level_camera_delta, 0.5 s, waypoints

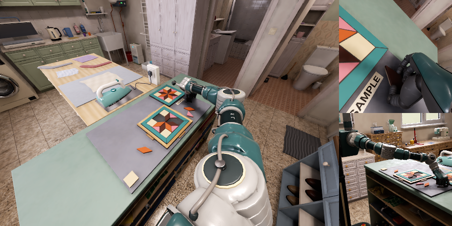R 151 562 725, 1 100 -1, 57 0 82, 16, tips 17 26 106, 17 70 107, 6 43 66, -10 40 59, -21 40 54. Base. Head -48 44. Camera 574, 0 70 72, 100 0 0

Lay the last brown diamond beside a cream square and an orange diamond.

R490480490500499500485t500506498i501494498m500501497r499502497l500501497 B500500500 E503500
